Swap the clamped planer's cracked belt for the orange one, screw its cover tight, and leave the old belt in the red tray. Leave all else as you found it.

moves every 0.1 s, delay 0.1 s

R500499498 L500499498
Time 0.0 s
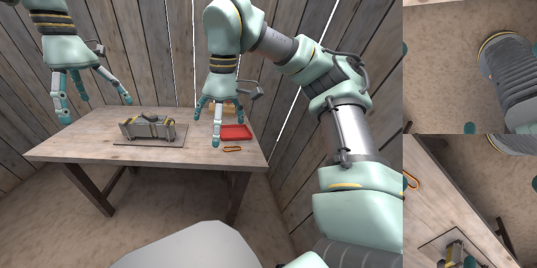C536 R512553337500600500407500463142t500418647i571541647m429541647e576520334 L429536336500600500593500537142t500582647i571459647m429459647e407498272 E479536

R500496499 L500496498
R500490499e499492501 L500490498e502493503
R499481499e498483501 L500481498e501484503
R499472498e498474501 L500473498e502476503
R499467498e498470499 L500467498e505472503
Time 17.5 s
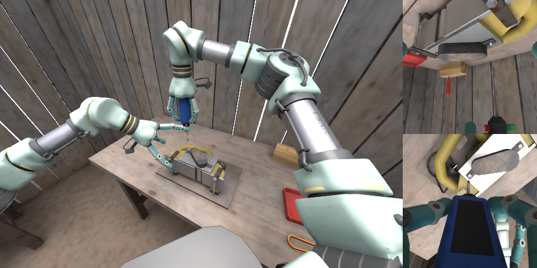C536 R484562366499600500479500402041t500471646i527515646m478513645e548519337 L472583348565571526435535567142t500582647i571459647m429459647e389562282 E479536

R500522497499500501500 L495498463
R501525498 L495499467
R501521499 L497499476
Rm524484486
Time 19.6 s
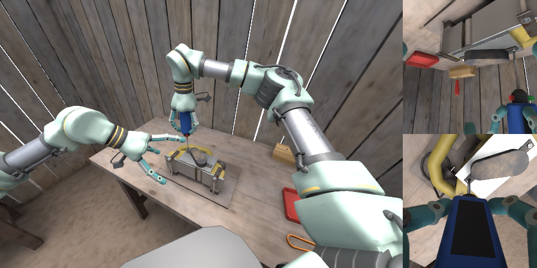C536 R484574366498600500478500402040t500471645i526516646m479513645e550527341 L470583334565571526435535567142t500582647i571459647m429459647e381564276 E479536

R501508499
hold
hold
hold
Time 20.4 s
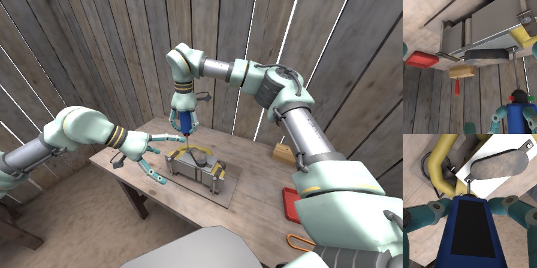C536 R484574366498600500478500402040t500471645i526516646m479513645e550527341 L470583334565571526435535567142t500582647i571459647m429459647e381564276 E479536

R500509499
hold
R501508499
hold
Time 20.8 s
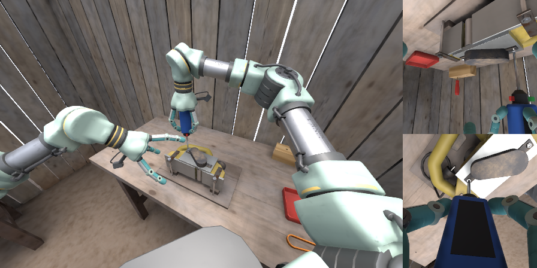C536 R484573366498600500478500402040t500471645i526516646m479513645e550527341 L470583334565571526435535567142t500582647i571459647m429459647e381564276 E479536

hold
hold
hold
hold
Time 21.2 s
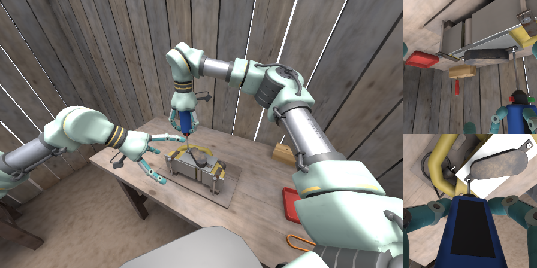C536 R484573366498600500478500402040t500471645i526516646m479513645e550527341 L470583334565571526435535567142t500582647i571459647m429459647e381564276 E479536

hold
hold
hold
hold
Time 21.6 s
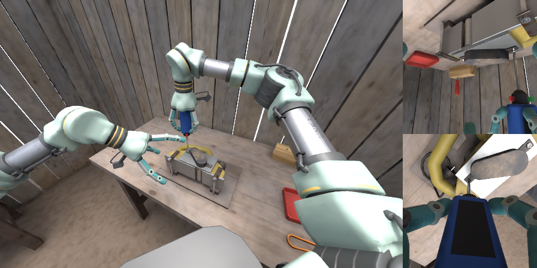C536 R484573366498600500478500402040t500471645i526516646m478513645e550527341 L470583334565571526435535567142t500582647i571459647m429459647e381564276 E479536

hold
hold
hold
hold
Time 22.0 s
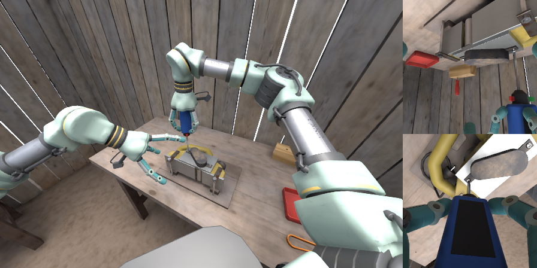C536 R484573366498600500478500402040t500471645i526516646m478513645e550527341 L470583334565571526435535567142t500582647i571459647m429459647e381564276 E479536

hold
hold
R501502499
R501496499
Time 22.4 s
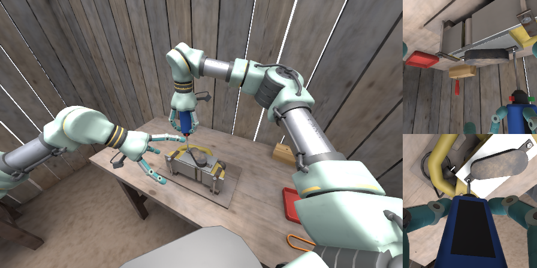C536 R484573366498600500478500402040t500471645i526516646m478513645e550527341 L470583334565571526435535567142t500582647i571459647m429459647e381564276 E479536

R503486497
R508476492
R520469480
R532471469
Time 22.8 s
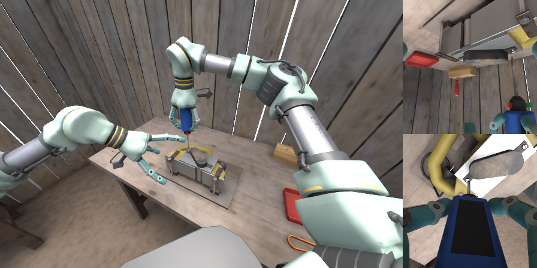C536 R486569364499600499478499402040t500471645i526516646m478513645e551524339 L470583333565571526435535567142t500582647i571459647m429459647e381564274 E479536

R542479460
R546489458
R545502460
R539514464
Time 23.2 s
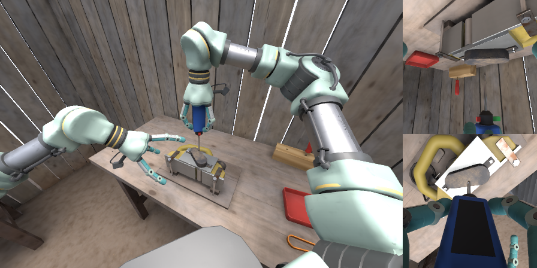C536 R499563352498600500479499402040t500471645i526516646m478513645e565521337 L470583334565571526435535567142t500582647i571459647m429459647e381564275 E479536

R527523474
R515524484
R506517493
hold
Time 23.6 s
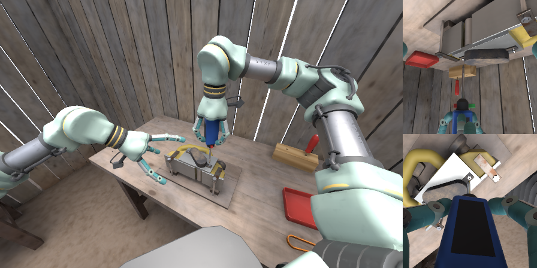C536 R508571344498600499479499402040t500471645i526516646m478513645e577526336 L470583334565571526435535567142t500582647i571459647m429459647e381564275 E479536

hold
hold
hold
R500501499
R500505499
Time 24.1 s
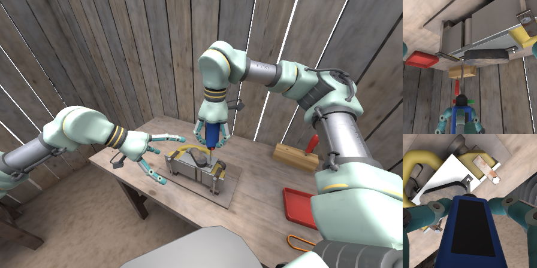C536 R508572344498600499478499402040t500471645i526516646m478513645e578528336 L470583334565571526435535567142t500582647i571459647m429459647e381564275 E479536

R500510499
R500512499
R500512498
R500513499
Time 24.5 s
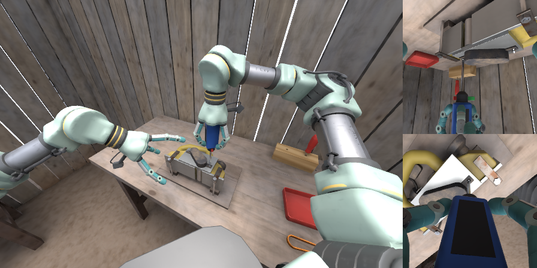C536 R508574344498600499478499402040t500471645i526516646m478512645e578529337 L470583334565571526435535567142t500582647i571459647m429459647e381564275 E479536

R500512500
R500510500
R500508500
hold
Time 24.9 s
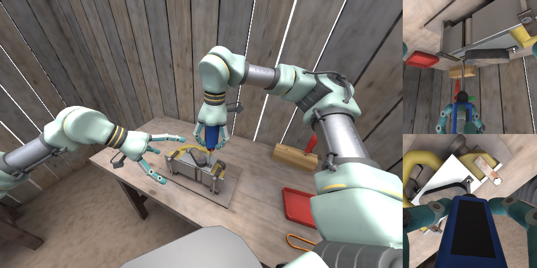C536 R508574344498600500478500402040t500471645i526516646m479512645e578529338 L470583334565571526435535567142t500582647i571459647m429459647e381564276 E479536

hold
R501507499
hold
hold
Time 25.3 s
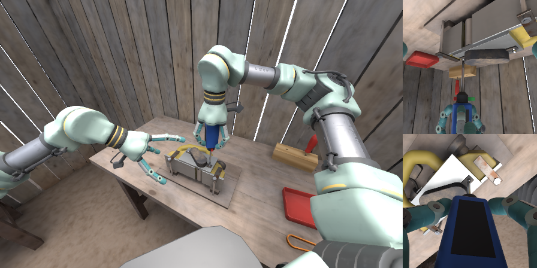C536 R508574344498600500478499402040t500471645i526516646m478512645e577529337 L470583334565571526435535567142t500582647i571459647m429459647e381564276 E479536

hold
hold
R500507499
hold
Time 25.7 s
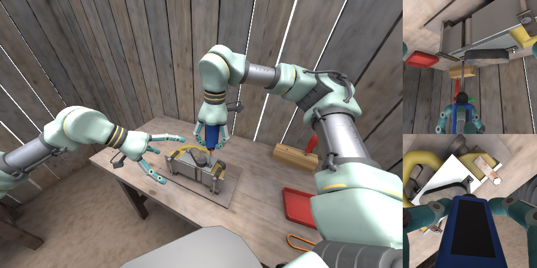C536 R508574344498600500478499402040t500471645i526516646m478512645e578529337 L470583334565571526435535567142t500582647i571459647m429459647e381564276 E479536

hold
hold
hold
hold
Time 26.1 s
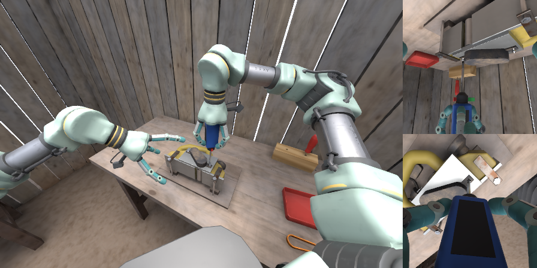C536 R508574344498600500478499402040t500471645i526516646m479512645e577529337 L470583334565571526435535567142t500582647i571459647m429459647e381564276 E479536

hold
R501507500
hold
hold
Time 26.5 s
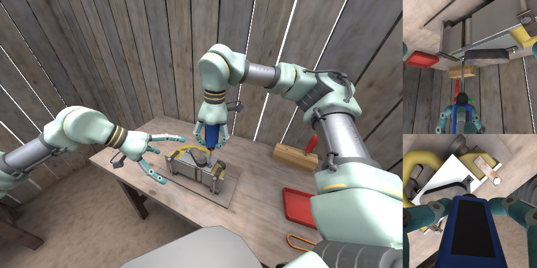C536 R508573344498600500478499402040t500471645i526516646m478513645e577529337 L470583334565571526435535567142t500582647i571459647m429459647e381564276 E479536

R500508499
hold
R500508499
hold
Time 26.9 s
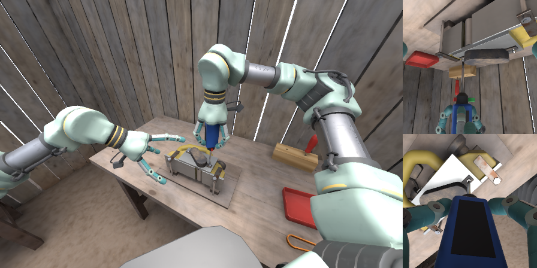C536 R508573344498600500478499402040t500471645i526516646m478512645e577529337 L470583334565571526435535567142t500582647i571459647m429459647e381564276 E479536

hold
hold
hold
hold
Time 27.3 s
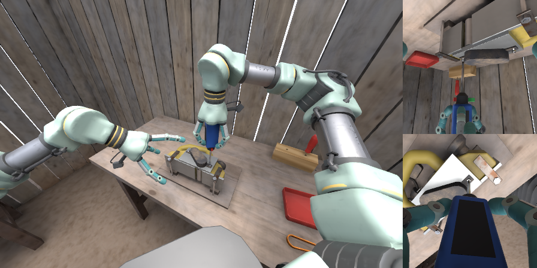C536 R508573344498600500478499402040t500471645i526516646m478512645e577529337 L470583334565571526435535567142t500582647i571459647m429459647e381564276 E479536

hold
hold
hold
hold
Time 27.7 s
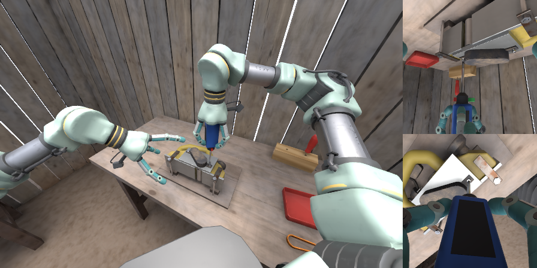C536 R508573344498600500478499402040t500471645i526516646m478512645e577529337 L470583334565571526435535567142t500582647i571459647m429459647e381564276 E479536

hold
hold
R501500499
R501492499
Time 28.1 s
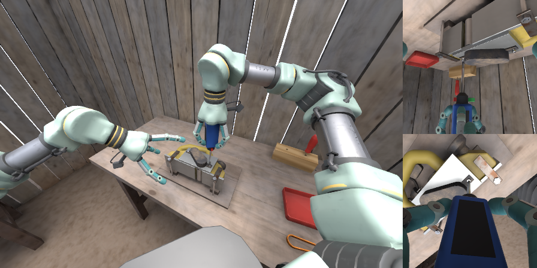C536 R508573344498600500478499402040t500471645i526516646m478512645e577529337 L470583334565571526435535567142t500582647i571459647m429459647e381564276 E479536

R505480501
R512469503
R529468509500504500500
R545476514500508500500
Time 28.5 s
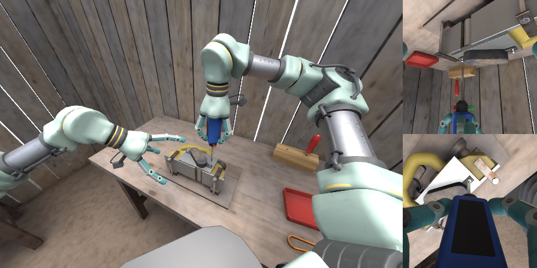C536 R511567345498600499479498402040t500471645i526516646m478512645e579526335 L470583334565571526435535567142t500582647i571459647m429459647e381564275 E479536

R557490520500512500500
R562500523500513500500
R563508524500513500500
R562512524500513500500
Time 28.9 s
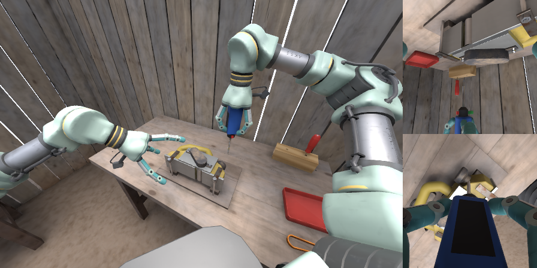C536 R529565352498600499466498406040t500471645i526516646m478512645e591525329 L470583334565571526435535567142t500582647i571459647m429459647e381564275 E479536

R561514522500512499500
R561514522500512499500
R561514522501512499500
R561514522501512499500
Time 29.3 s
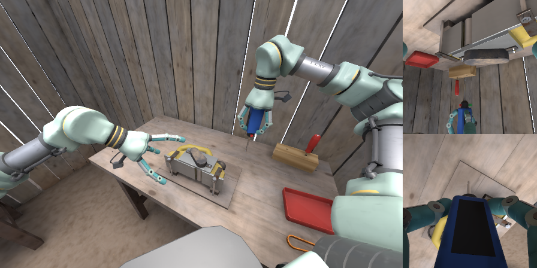C536 R551570361498600499452498412040t500471645i526516646m478512645e605530322 L470583334565571526435535567142t500582647i571459647m429459647e381564275 E479536

R561514522501512499500
R561514522501512499500
R561513523501512500500
R561514522500511500500
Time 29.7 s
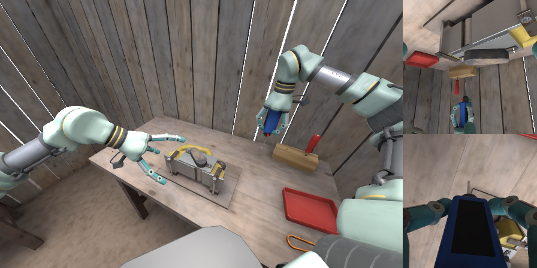C536 R572576369498600499440498420040t500471645i526516646m478512645e613535315 L470583334565571526435535567142t500582647i571459647m429459647e381564275 E479536

R561513522500511500500
R561514522500512499500
R560514522501512499500
R560514522501512499500
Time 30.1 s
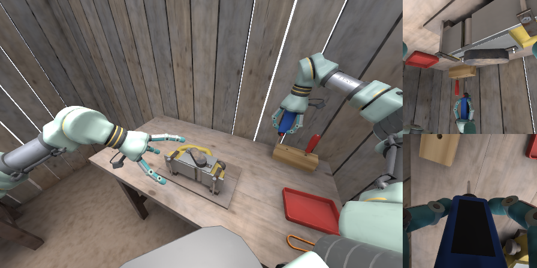C536 R593581378497600499430497429040t500471645i526516646m478512645e616539313 L469583334565571526435535567142t500582647i571459647m429459647e380564275 E479536

R555512520501511499500
R547509517500509499500
R529505510
R513501504
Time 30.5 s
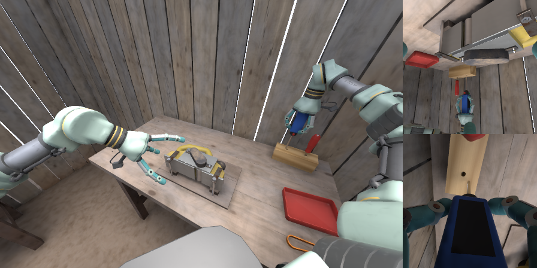C536 R611586385497600499421498438040t500471645i526516646m478512645e615540315 L469583334565571526435535567142t500582647i571459647m429459647e380564275 E479536

R502498500501501499500
hold
hold
hold
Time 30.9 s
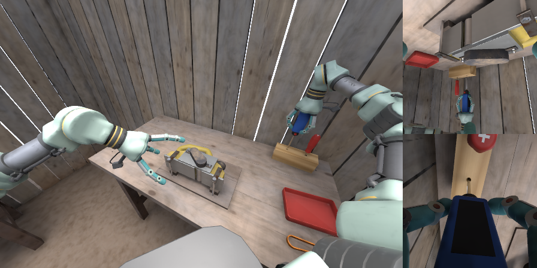C536 R614587386498600500421498439040t500471645i526516646m478512645e614540316 L469583334565571526435535567142t500582647i571459647m429459647e380564275 E479536

hold
R499497498
hold
R498496498
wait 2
R499506498
R500516498501499501500
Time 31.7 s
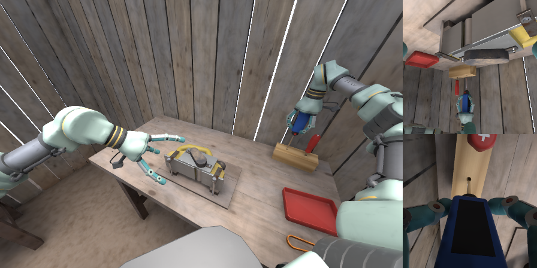C536 R613587386498600500421499439040t500471645i526516646m478512645e614540316 L469583334565571526435535567142t500582647i571459647m429459647e380564275 E479536

R500526498
R500530498
R499529498
R500538498499500500500
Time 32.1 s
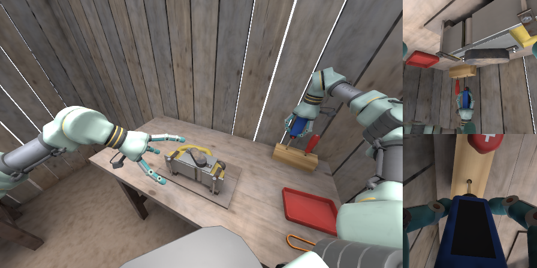C536 R613592387498600502421499439040t500471645i526516646m479512644e616543316 L470583334565571526435535567142t500582647i571459647m429459647e381564276 E479536

R502543500
R504542503t500523490i472483484m525486485
R502514500t500508497i490493496m509494496
Rt500498500i501499500m500499500
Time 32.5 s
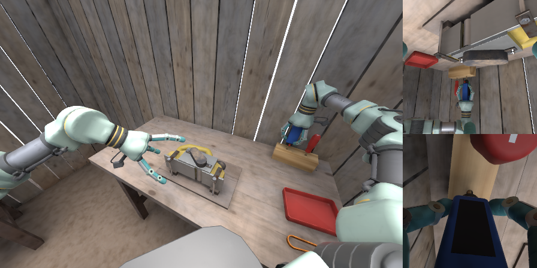C537 R613605386498600499421498439040t500471645i525517646m479513645e615548314 L469583334565571526435536567142t500582647i571459647m429459647e380564274 E479536

Rt500497500i502499500m499500500
Rt500497500i503500500m498501499
Rt500497500i503501500m497501499
Rt500492500i506503500m490506500
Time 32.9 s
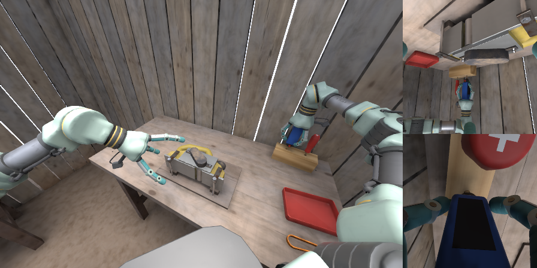C536 R613605386497600500421498439046t500467646i528517646m476513645e617548315 L469583334565571526435535567142t500582647i571459647m429459647e380564275 E479536

Rt500494501m491506502
Rm493505502
Ri502501500m496502501
hold
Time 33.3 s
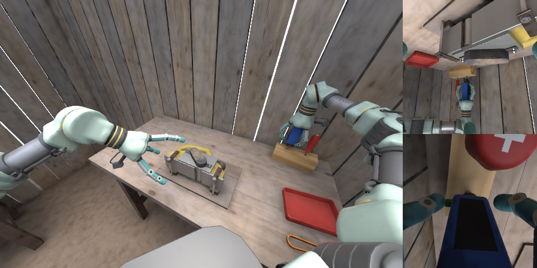C536 R613605386497600500421498439062t500460646i533520646m467519646e617548315 L469583334565571526435535567142t500582647i571459647m429459647e380564275 E479536

Rm499501500
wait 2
R499487498
R499475498
R499461499
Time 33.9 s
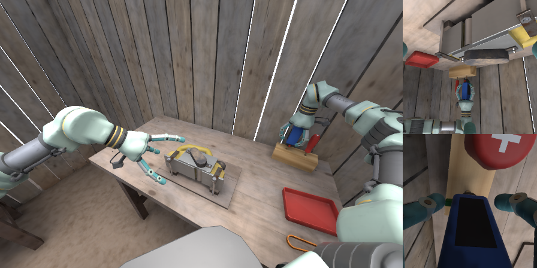C536 R613603386498600500421498439063t500460646i534520646m466520646e617548314 L469583334565571526435535567142t500582647i571459647m429459647e380564275 E479536

R499453499
R499448498
R499446498
R499446498
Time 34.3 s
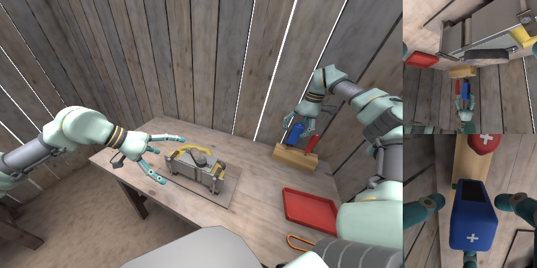C536 R613588386497600501421498439063t500460646i534520646m466520646e615542315 L469583334565571526435535567142t500582647i571459647m429459647e380564275 E479536

R499449498
R499457498
R499468498
R499481498
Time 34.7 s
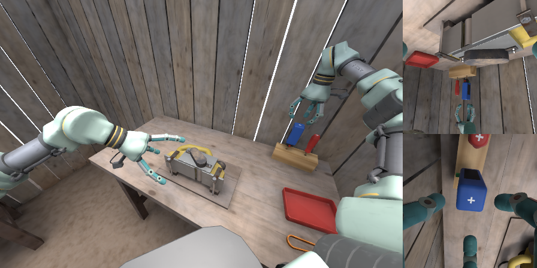C536 R613572386497600501421498439063t500460646i534520646m466520646e611533317 L469583334565571526435535567142t500582647i571459647m429459647e380564275 E479536

hold
R499496498
hold
hold
B500501497
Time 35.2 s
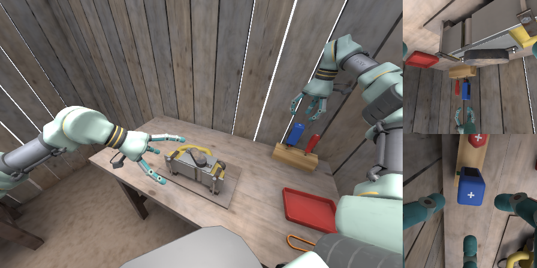C536 R613569386497600500421498439063t500460646i534520646m466520646e609530318 L469583334565571526435535567142t500582647i571459647m429459647e380564275 E479536

B501506489
B501513477
B502519464
B503525453
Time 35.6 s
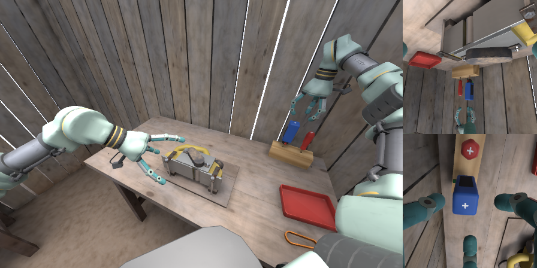C536 R613569386497600500421498439063t500460646i534520646m466520646e607530319 L469583333565571526435535567142t500582647i571459647m429459647e380564273 E479536

B504531443
B505535435
B505538428
B506541423
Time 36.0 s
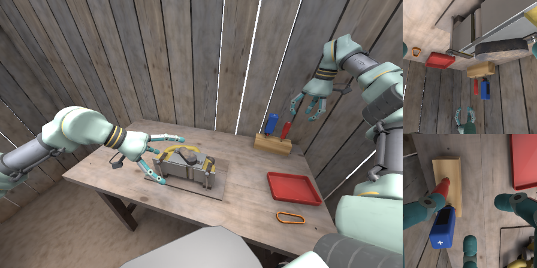C536 R613569386498600500421498439063t500460646i534520646m466520646e608530322 L469583334565571526435535567142t500582647i571459647m429459647e381564272 E479536

B506542420
B507542420
B506542421
B506540424
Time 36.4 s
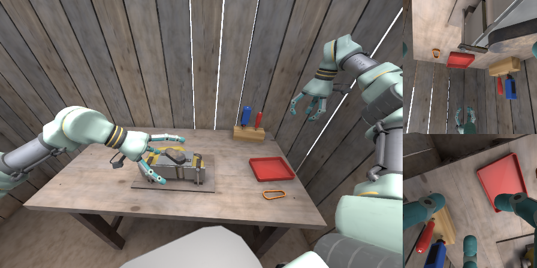C536 R613569386497600500421498439063t500460646i534520646m466520646e608530322 L469583334565571526435535567142t500582647i571459647m429459647e381564272 E479536

B505537430
B505533438
B504529446
B503523456
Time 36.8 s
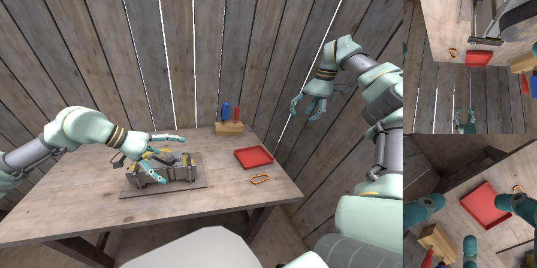C536 R614569386497600500421498439063t500460646i534520646m466520646e609530321 L470583334565571526435535567142t500582647i571459647m429459647e381564273 E479536

B502517467
B501511480
hold
hold
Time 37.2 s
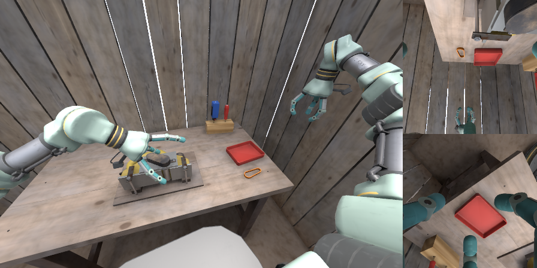C536 R614569386497600500421498439063t500460646i534520646m466520646e609530319 L470583334565571526435535567142t500582647i571459647m429459647e381564275 E479536

hold
hold
hold
hold
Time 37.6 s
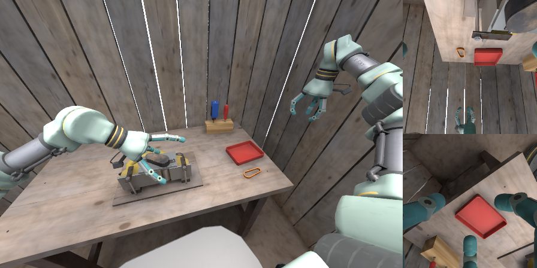C536 R613569386497600500421498439063t500460646i534520646m466520646e608530318 L469583334565571526435535567142t500582647i571459647m429459647e380564275 E479536

hold
hold
hold
L497502503501504508500t500495500i496503500m505503500
